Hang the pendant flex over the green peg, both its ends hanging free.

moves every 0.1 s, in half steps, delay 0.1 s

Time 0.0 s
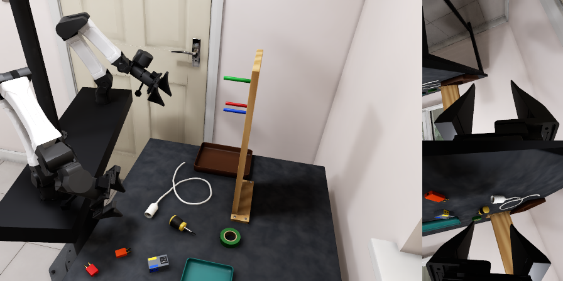C536 R451686422574560531495459591075 L465686583583552480534480592075

hold
R504500504499500501500
R513498512496498502494
R528496529492498503500
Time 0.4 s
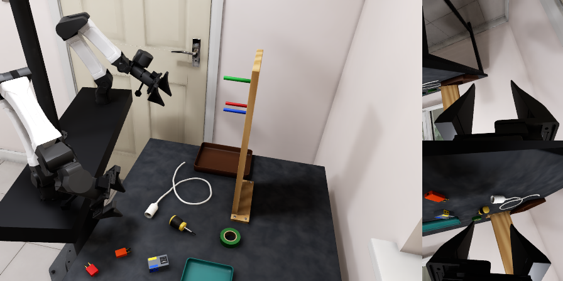C536 R451686423573560532495459591069 L465686583583552480534480592075

R548494548487498505494
R573490565482498505500
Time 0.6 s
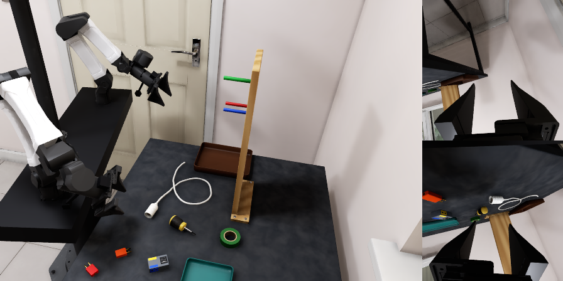C536 R452686425571562534492459591063 L465686583583552480534480592075

R593488579476502508495
R609490582473508508500
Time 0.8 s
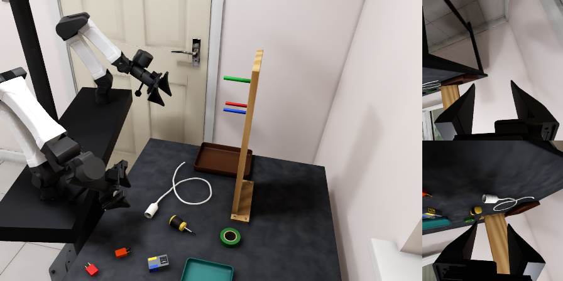C536 R456685433568564536487463592058 L465686583583552480534480592075

R626490576469512507494
R634492570468516503500
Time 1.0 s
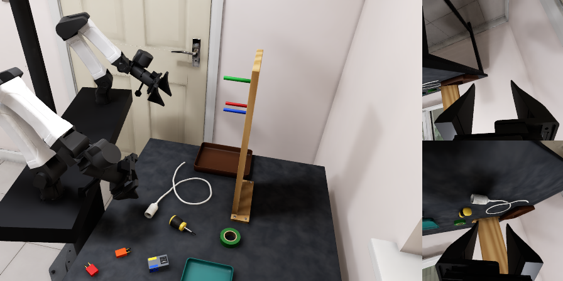C536 R461686441563569536483467593052 L465686583583552480534480592075

R628498570469516501495
R620506574470514502500
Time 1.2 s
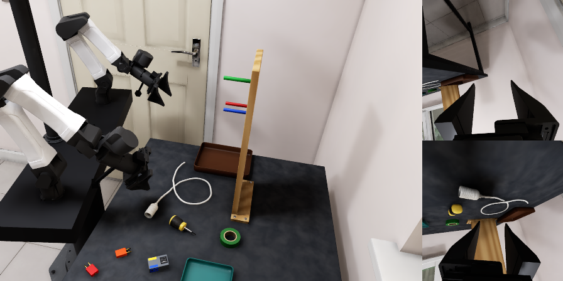C536 R472685450561573530483475595047 L465686583583552480534480592075

R612512577472510504495
R613520581472506504500
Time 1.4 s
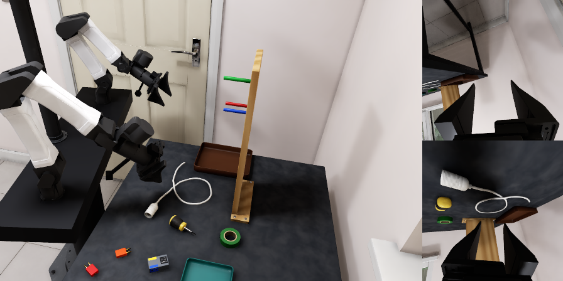C536 R478686455560575526484480597042 L465686583583552480534480592075

R615528582472504504495
R605534578472504507500
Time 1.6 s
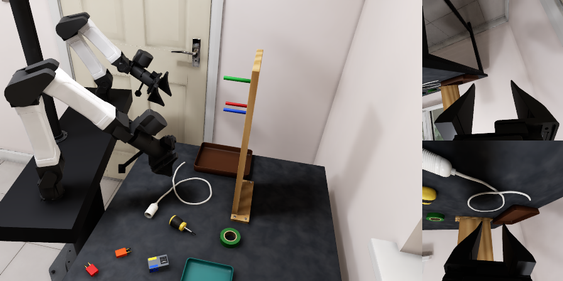C536 R486687462560577522483485597037 L465686583583552480534480592075

R590542573473502511500
R567540560476502511500
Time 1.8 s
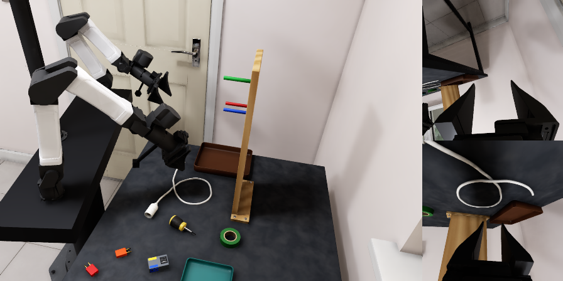C536 R497689471560578518482492598037 L465686583583552480534480592075

R543538542479502511500
R521532522
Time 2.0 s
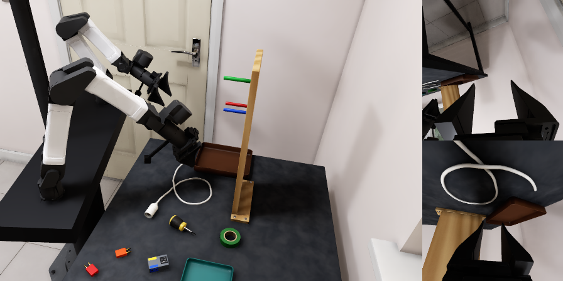C536 R502690475559579516481495598037 L465686583583552480534480592075

R504524507
hold
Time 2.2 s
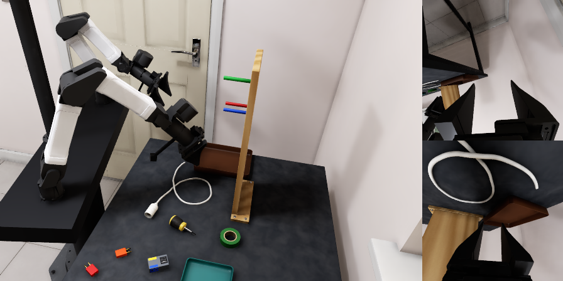C536 R503692477558580513481498598037 L465686583583552480534480592075

hold
R499510499
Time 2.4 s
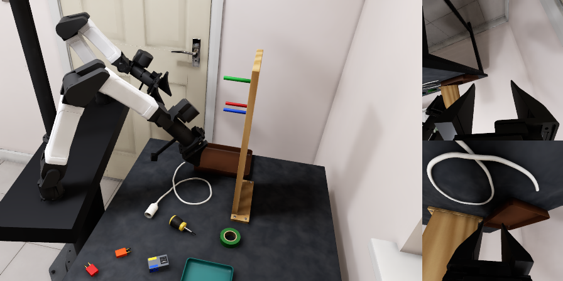C536 R503693477557581512482499598037 L465686583583552480534480592075

R500516500
R501526501497502503496
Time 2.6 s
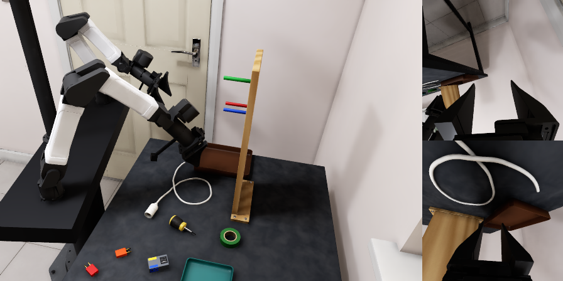C536 R503693476557581511482499598037 L465686583583552480534480592075

R503544500494502503500
R506564500
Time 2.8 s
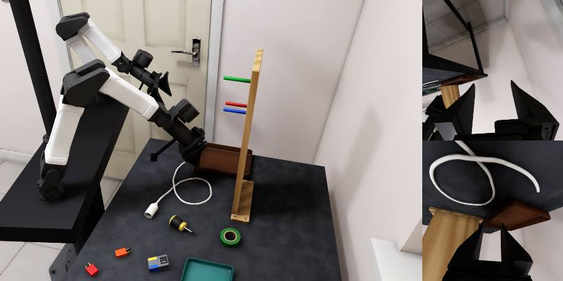C536 R503693476557582511482499598033 L465686583583552480534480592075

R508580497494502500500
R508586494496502499497
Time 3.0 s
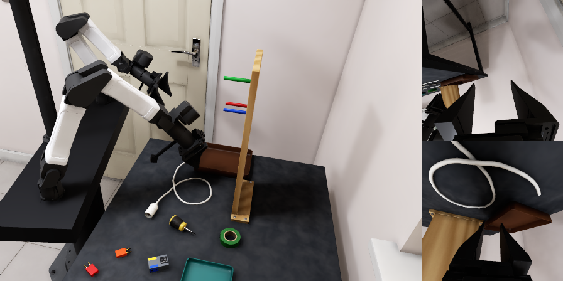C536 R503698476555583510482500598033 L465686583583552480534480592075

R507584493494502497500
R504580493
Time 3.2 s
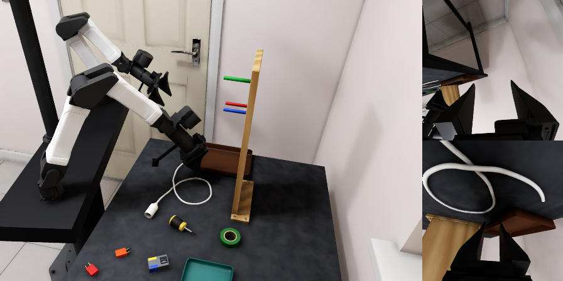C536 R504704476555583509483501598030 L465686583583552480534480592075

R505568494
R506556497
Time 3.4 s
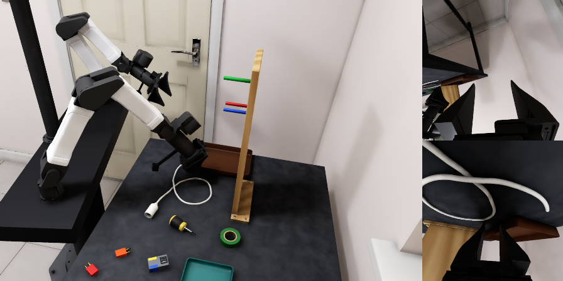C536 R504708476555583508483502599030 L465686583583552480534480592075

R504548498
R501544499
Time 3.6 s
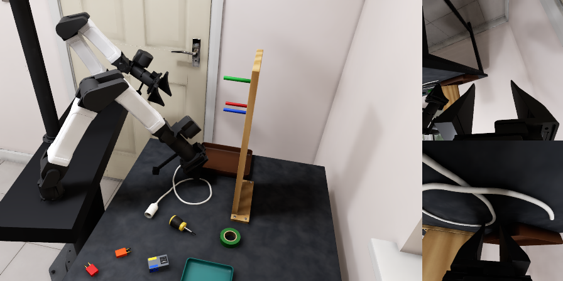C536 R504711476556583508483502599030 L465686583583552480534480592075

R500542497
R498544496
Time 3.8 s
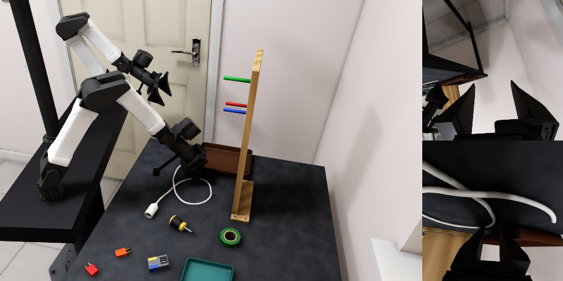C536 R504711476556582508483502599030 L465686583583552480534480592075

R498544496497500500470
hold
hold
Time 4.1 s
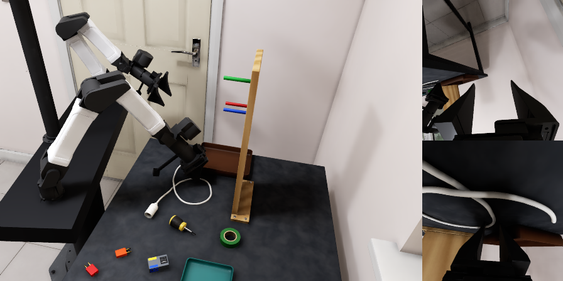C536 R505711476557582509483501599006 L465686583583552480534480592075

R491544495
hold
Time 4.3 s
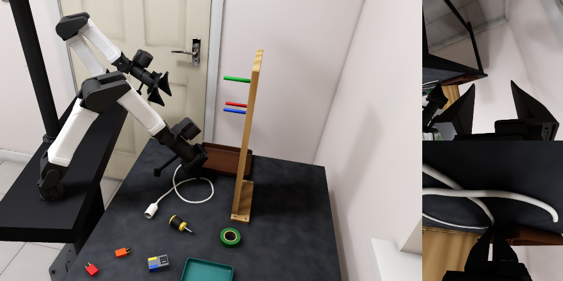C536 R505711476558581509483501599003 L465686583583552480534480592075

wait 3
R490540493
R490534493
R488526492
R488514492496500502500
R484496488497502500500
R481478482499506499500
R474450475500510494500
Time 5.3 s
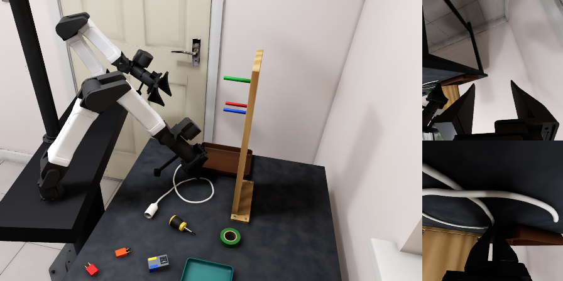C536 R505711476558581509483501599003 L465686583583552480534480592075

R469422469504514490500
R469394469508520483500
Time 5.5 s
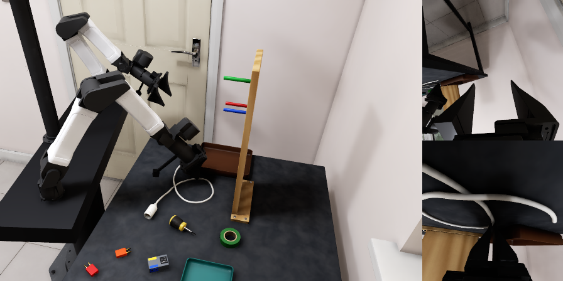C536 R502709474558581508485501599003 L465686583583552480534480592075

R472378468512524476500
R468374462516530471500
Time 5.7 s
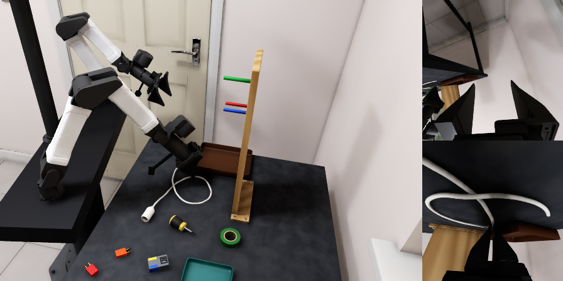C536 R500703473561579508487500599003 L465686583583552480534480592075

R460378452517536470500
R457380441519540468500
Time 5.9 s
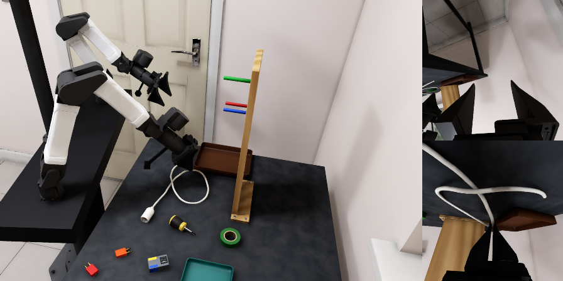C536 R497694471566575507492497600003 L465686583583552480534480592075

R457376432520542464500
R459370429523546461500
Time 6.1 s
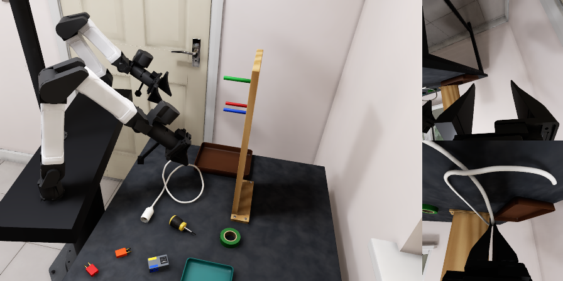C536 R493686467571570505499493600003 L465686583583552480534480592075

R455366431523546461500
R455366436523546461500
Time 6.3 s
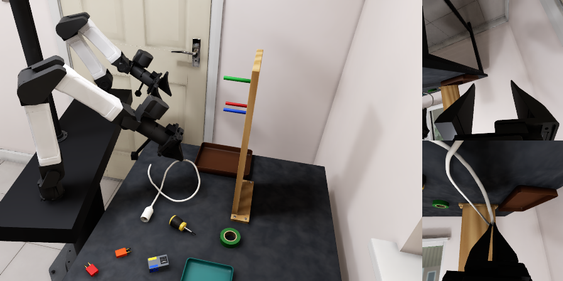C536 R489674462580560502509485598003 L465686583583552480534480592075

R455374436523546464500
R458382439522546468500
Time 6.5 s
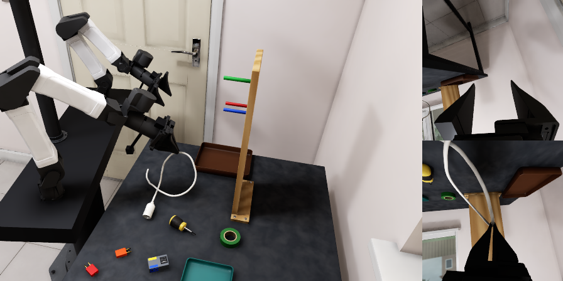C536 R487662458586550498516477596003 L465686583583552480534480592075

R464392445522546471500
R471394451522546474500
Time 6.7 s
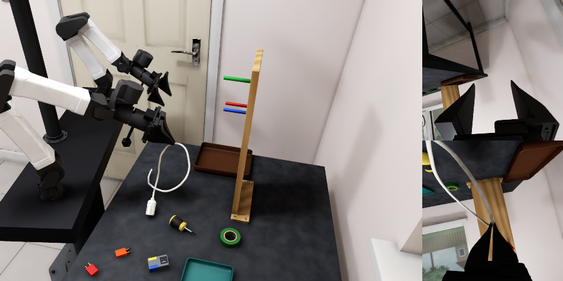C536 R484653455590542493522469593003 L465686583583552480534480592075

R482388458522546474500
R492370471523546469500
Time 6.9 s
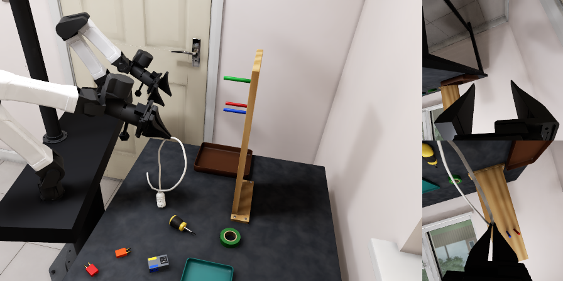C536 R483649452591539487527465590003 L465686583583552480534480592075

R503344479524546462500
R512330481525548458500
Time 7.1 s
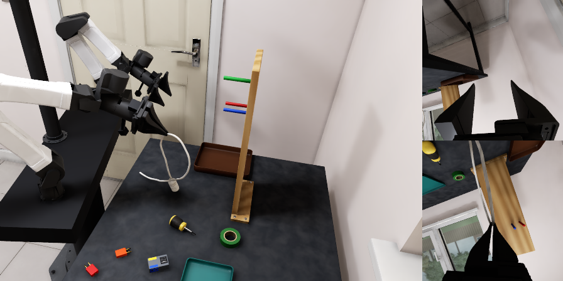C536 R483638451592533480534458584003 L465686583583552480534480592075

R515330481525548458500
R522336479527550459500
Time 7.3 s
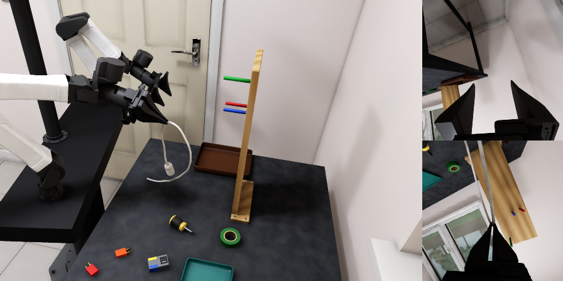C536 R483629451593527475536451580003 L465686583583552480534480592075

R530348482526550461500
R535364486524548465500
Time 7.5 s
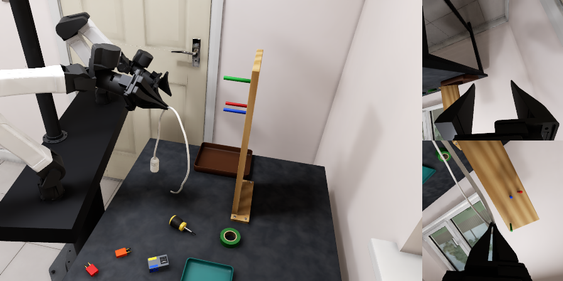C536 R486614450592518465538440571003 L465686583583552480534480592075

R538374489524546465500
R541380491523544464500
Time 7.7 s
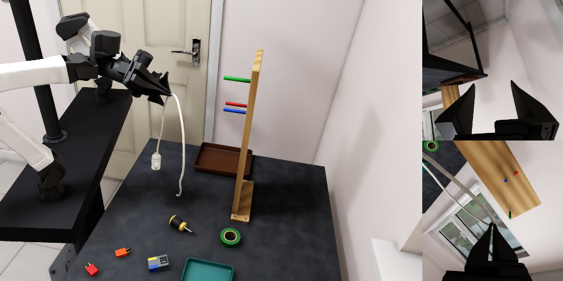C536 R489605450589513457540434564003 L465686583583552480534480592075

R546380491523544464500
R551386495523542464500
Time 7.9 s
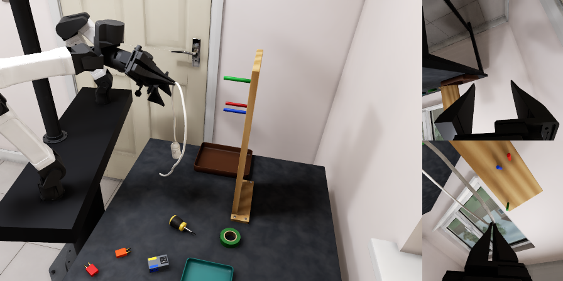C536 R491599450587510452541430559003 L465686583583552480534480592075

R555390497523538464500
R552402497521534465500
